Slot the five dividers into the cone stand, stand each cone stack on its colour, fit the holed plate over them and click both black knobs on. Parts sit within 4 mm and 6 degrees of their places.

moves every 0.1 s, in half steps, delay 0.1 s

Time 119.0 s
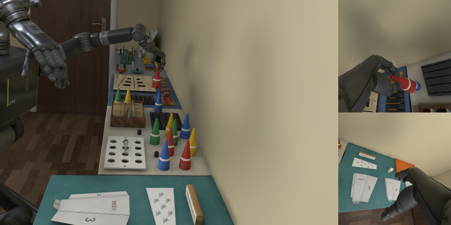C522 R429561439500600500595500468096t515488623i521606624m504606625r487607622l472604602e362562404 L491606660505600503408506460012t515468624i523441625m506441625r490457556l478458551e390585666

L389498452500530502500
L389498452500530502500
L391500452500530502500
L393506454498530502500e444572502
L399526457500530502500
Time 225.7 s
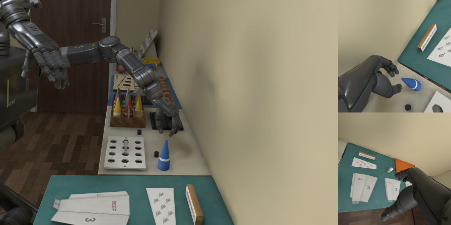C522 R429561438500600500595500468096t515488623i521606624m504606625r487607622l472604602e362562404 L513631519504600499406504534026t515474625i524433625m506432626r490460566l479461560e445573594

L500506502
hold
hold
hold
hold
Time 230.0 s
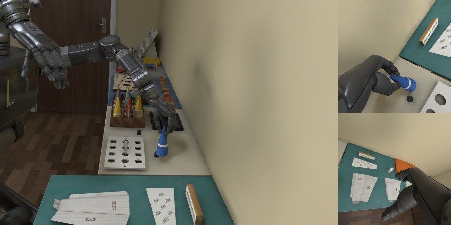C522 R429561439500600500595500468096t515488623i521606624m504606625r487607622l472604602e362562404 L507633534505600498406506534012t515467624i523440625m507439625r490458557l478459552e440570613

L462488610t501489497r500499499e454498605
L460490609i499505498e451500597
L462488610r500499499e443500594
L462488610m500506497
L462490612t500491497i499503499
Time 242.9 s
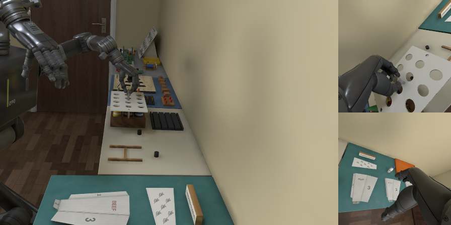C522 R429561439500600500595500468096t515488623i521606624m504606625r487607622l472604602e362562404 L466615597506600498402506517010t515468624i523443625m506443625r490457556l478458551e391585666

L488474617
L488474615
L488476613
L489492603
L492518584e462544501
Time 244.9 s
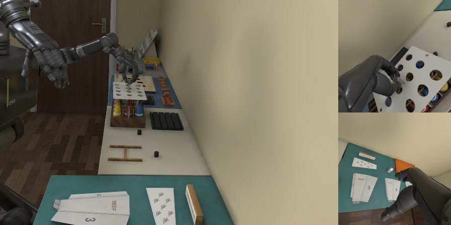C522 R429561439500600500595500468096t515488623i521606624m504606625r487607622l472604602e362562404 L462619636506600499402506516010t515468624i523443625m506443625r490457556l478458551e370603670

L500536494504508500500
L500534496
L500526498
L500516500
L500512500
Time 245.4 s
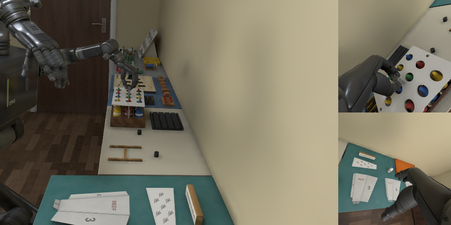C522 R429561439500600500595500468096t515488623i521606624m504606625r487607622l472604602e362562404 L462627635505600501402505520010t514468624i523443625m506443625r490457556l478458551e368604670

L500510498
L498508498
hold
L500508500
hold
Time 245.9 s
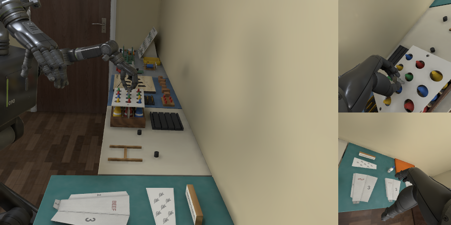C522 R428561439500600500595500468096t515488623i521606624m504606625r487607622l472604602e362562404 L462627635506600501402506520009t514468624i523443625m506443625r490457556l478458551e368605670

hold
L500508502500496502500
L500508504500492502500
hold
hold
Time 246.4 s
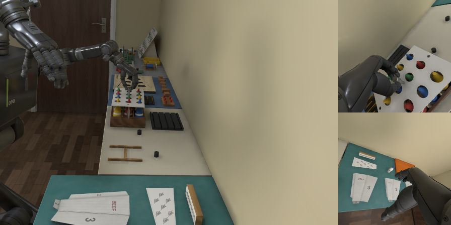C522 R428561439500600500595500468096t515488623i521606624m504606625r487607622l472604602e362562404 L462627635506600501402506517009t514468624i523443625m506443625r490457556l478458551e368604670

hold
L500508500500496502500
L502508500500492502500
L500508500
hold
L498504500
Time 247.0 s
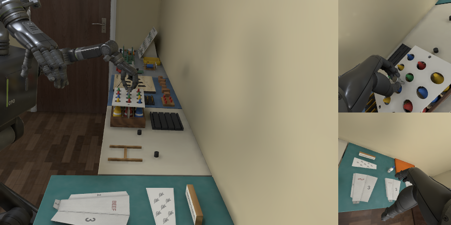C522 R429561439500600500595500468096t515488623i521606624m504606625r487607622l472604602e362562404 L462628635506600501401505513010t514468624i523443625m506443625r490457556l478458551e368604670

L498500502e502506498
Le502508498
L500496502
hold
L500496498
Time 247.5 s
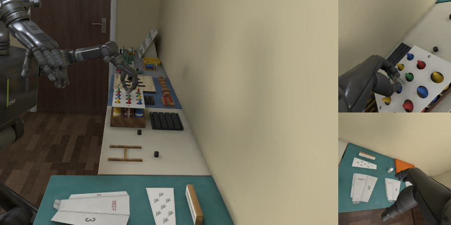C522 R429561440500600500595500468096t515488623i521606624m504606625r487607622l472604602e362562404 L462629636505600501401505513010t514468624i523443625m506443625r490457556l478458551e368605670

Lt503485496m500508496
hold
hold
L500508498
L500518498t501488496i499505498m500506497
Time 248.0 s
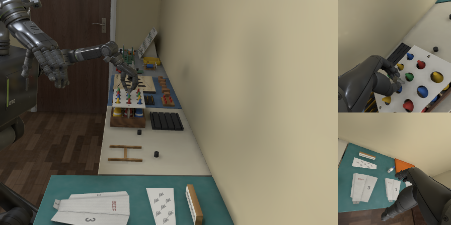C522 R429561439500600500595500468096t515488623i521606624m504606625r487607622l472604602e362562404 L462629636505600501401505513010t514468624i523443625m506443625r490457556l478458551e368605670

L500516498t500496499i500502499m500502499
Lt500501500i500499500m500499500
Lt500501500i500499500m500499500
L498498498t500502500i500498500m500498500
Lt500502500i500498500m500498500
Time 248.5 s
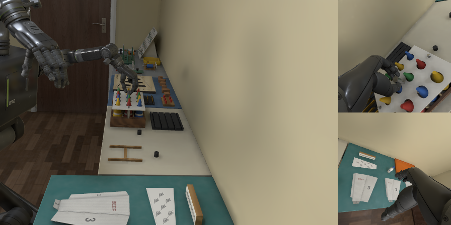C522 R429561439500600500595500468096t515488623i521606624m504606625r487607622l472604602e362562404 L462632636505600501401505513014t514470624i524441625m506441625r490457556l478458551e367606670

Lt500505500i500493500m500493500r500501501l500501501
Li500492500m500492500r500501502
Lt501503500r500502506l501502505
Lr500501504l501501504
L500496500t501500500r500503504l501502504
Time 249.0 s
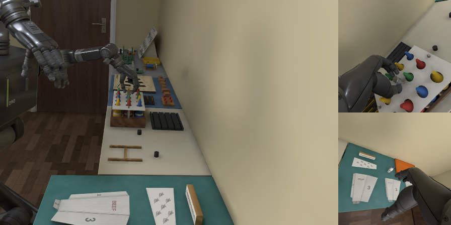C522 R429561439500600500595500468096t515488623i521606624m504606625r487607622l472604602e362562404 L462632636505600501401505513027t515475624i524433625m506432625r490459561l479460555e367606670

L502476498r500502503l500500504
L505456492t500501500i500499500m500499500r500501503l500500504
L512450471500498500500r500500502
L522462445i500499500
L534488418500498500500r500499501
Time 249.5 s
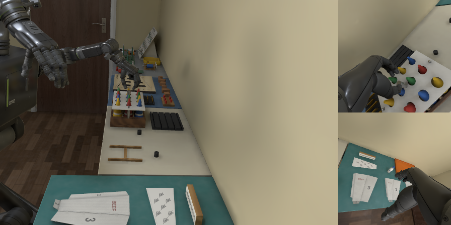C522 R429561439500600500595500468096t515488623i521606624m504606625r487607622l472604602e362562404 L464624631505600501401505512029t515475624i524432625m506431625r490461564l479461559e373601670

L541512401r500499501
L544526391498498500500r500499501
L544530391498498500500r500500501
L544538393498496500500e595438465
L541546399e595442457
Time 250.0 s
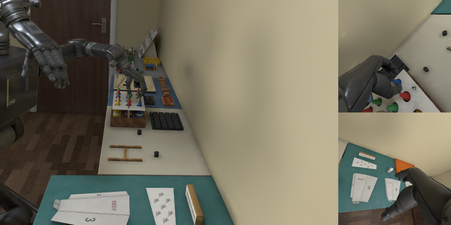C522 R429561439500600500595500468096t515488623i521606624m504606625r487607622l472604602e362562404 L475630605505600500401505510029t515475624i524431625m506431625r490460566l479461560e394586665

L534564412e585462456
L529582426498498500500e577482457
L520596449e565502463
L512596469
L505584486
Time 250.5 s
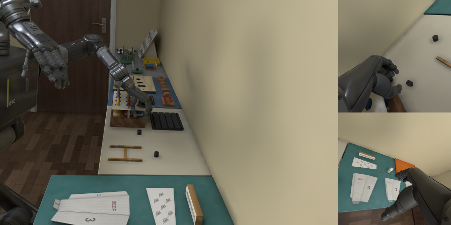C522 R429561439500600500595500468096t515488623i521606624m504606625r487607622l472604602e362562404 L482650589504600500400504509029t515475624i524431625m506431625r490460566l479461560e412581655

L500562496e512534497
L498532500
hold
L500498502500500498500
hold
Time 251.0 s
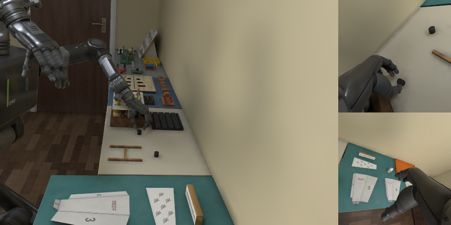C522 R429561439500600500595500468096t515488623i521606624m504606625r487607622l472604602e362562404 L482659588505600500401505509029t515475624i524431625m506431625r490460566l479461560e414586654

hold
L498510502
L498522504
L498528504
L498526502
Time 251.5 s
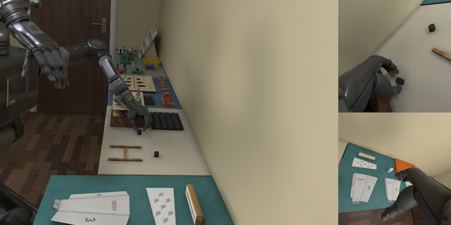C522 R429561439500600500595500468096t515488623i521606624m504606625r487607622l472604602e362562404 L482662589505600500401505509029t515475624i524431625m506431625r490460566l479461560e414587654

L498516500
hold
hold
Lt500497500i500503500m500503500
Lt500495500i500505500m500505500
Lt500495500m500505500
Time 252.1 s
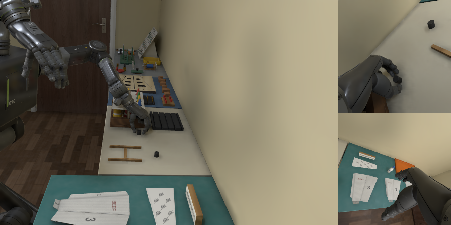C522 R429561439500600500595500468096t515488623i521606624m504606625r487607622l472604602e362562404 L482665589505600500401505509026t515474624i524433625m506432625r490460566l479461560e415588654

Lt500495500i500505500m500505500
Lt500496500i500505500m500505500
Lt500496500i500505500m500505500
Lt500501500i500505500m500506500
Lt500496499i499502499m500502499
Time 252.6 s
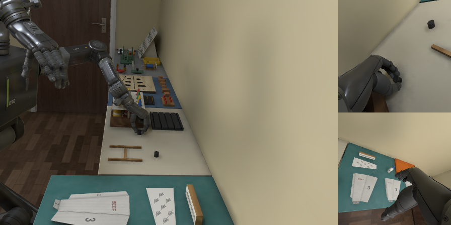C522 R429561439500600500595500468096t515488623i521606624m504606625r487607622l472604602e362562404 L482665589505600500401505509015t515469625i524440626m507439626r490460566l479461560e415588654

Lt501489497i499503499m500503498r500499498l500500498
Lt502482495i499504498m499504497r500500497l501500497
Lt502483495i499506498m499506497
Lt501484495i498508497m499508497r500500497l501499497
Li498509497r500500497
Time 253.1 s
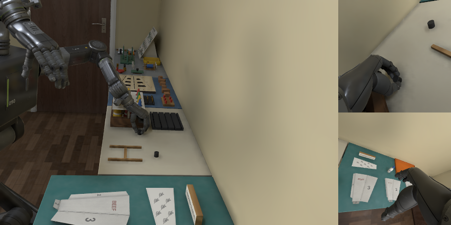C522 R429561439500600500595500468096t515488623i521606624m504606625r487607622l472604602e362562404 L482665589505600500401505509012t515467624i524439626m506440625r490460563l479461557e415588654

Ll500500498
Lr500500497l500500498
hold
Lr500499497l500499498
hold
L500498502
Lr499499499l500499498
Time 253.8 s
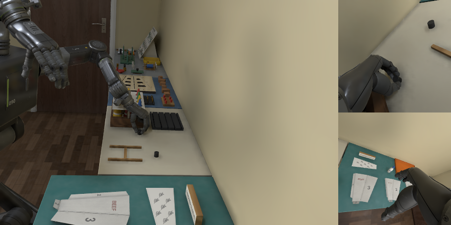C522 R429561439500600500595500468096t515488623i521606624m504606625r487607622l472604602e362562404 L482665589505600500401505509012t515467624i524440625m506440625r491459557l479459552e415588654

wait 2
L498474502t500485495r500499499
L498450502
L498420502
L495404508e475470516
L491392519e464470523
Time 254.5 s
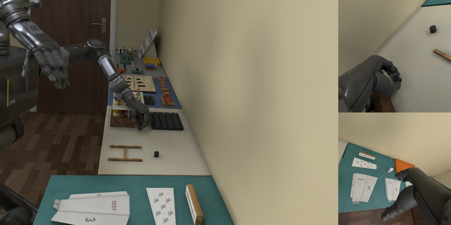C522 R429561439500600500595500468096t515488623i521606624m504606625r487607622l472604602e362562404 L482654589505600500401505509012t514467624i524440625m506440626r490458556l478458551e411585656

L485396537e450480526
L480408557
L477422575
L471440590
L469452598
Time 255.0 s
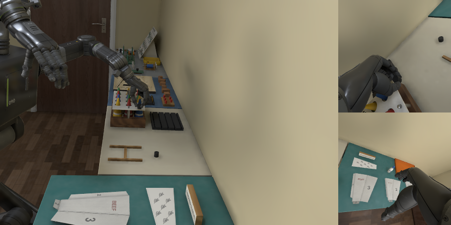C522 R429561439500600500595500468096t515488623i521606624m504606625r487607622l472604602e361562404 L478631602505600499401505509012t514467624i524440625m506440626r490458556l478458551e395585664

L466464604
L466470604
L466472604
L466470604e433552509
L466470604e448548504
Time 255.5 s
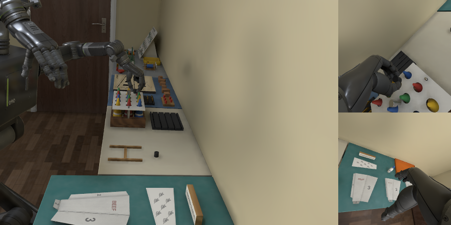C522 R429561439500600500595500468096t515488623i521606624m504606625r487607622l472604602e361562404 L470624625505600499401505509012t514467624i524440625m506440626r490458556l478458551e379594669

L466472604e456542501
L468474604e460534499
L469482602e466532498
L469502596
L472526586
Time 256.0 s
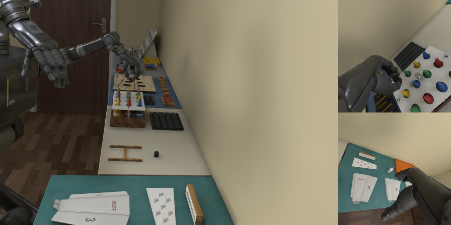C522 R429561439500600500595500468096t515488623i521606624m504606625r487607622l472604602e362562404 L461618653506600499401506509012t514467624i524440625m506440626r490458556l478458551e366606670

L479550565
L489562539
L495562518e476520494
L498548506e484518495
L500526498
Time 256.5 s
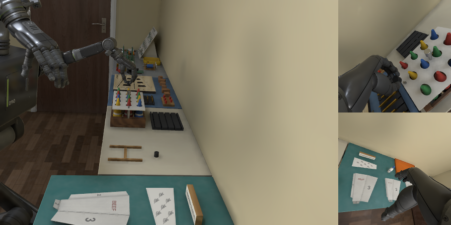C522 R429561440500600500595500468096t515488623i521606624m504606625r487607622l472604602e362562404 L457631666505600499401505509012t514467624i524440625m506440626r490458556l478458551e359612668

hold
hold
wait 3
L502498498
hold
hold
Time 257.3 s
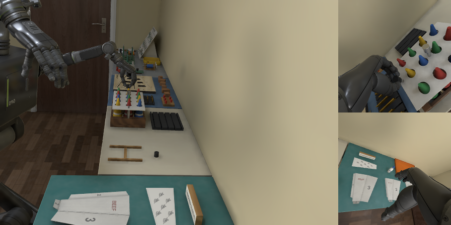C522 R429561439500600500595500468096t515488623i521606624m504606625r487607622l472604602e362562404 L457633666505600499401505509012t514467624i524440625m506440626r490458556l478458551e358612668

hold
L502508496
L504516494
L504516494
L506510498
L502504500
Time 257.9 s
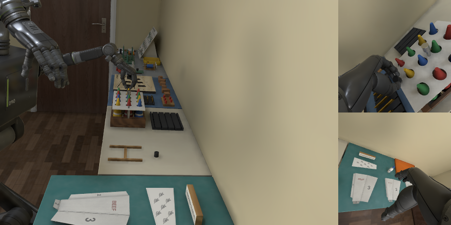C522 R429561439500600500595500468096t515488623i521606624m504606625r487607622l472604602e362562404 L458636665505600499401505509012t514467624i524440625m506440626r490458556l478458551e358612668

L500502502
L498502502
L498502500
L496502498
L496500496
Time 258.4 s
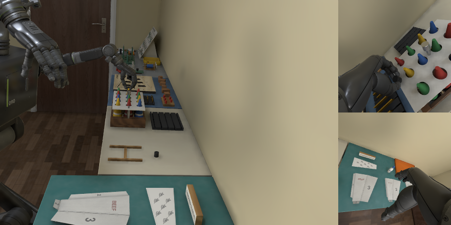C522 R429561439500600500595500468096t515488623i521606624m504606625r487607622l472604602e362562404 L458636665505600499401505509012t514467624i524440625m506440626r490458556l478458551e358612668

L498500494
L500500494
L502500494
L504500496t502485495m500509496r500499500
L504502498
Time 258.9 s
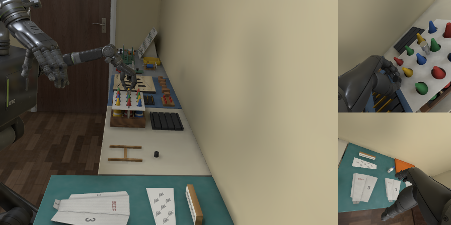C522 R429561439500600500595500468096t515488623i521606624m504606625r487607622l472604602e362562404 L458637665505600500401505509012t514467624i524440625m506440626r490458556l478458551e357612668

L502504500
L500502500
hold
hold
L500500498
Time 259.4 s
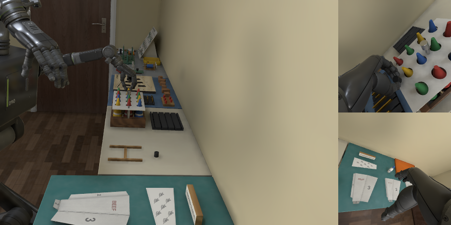C522 R429561439500600500595500468096t515488623i521606624m504606625r487607622l472604602e362562404 L458638665505600499401505509012t514467624i523441625m506440625r490457556l478458551e357612668

L500504498t502489497i499506499m500506498
Lt501496499i500502499m500502499
Lt500501500i500499500m500499500
Lt500501500m500499500
Lt500502500i500498500m500498500
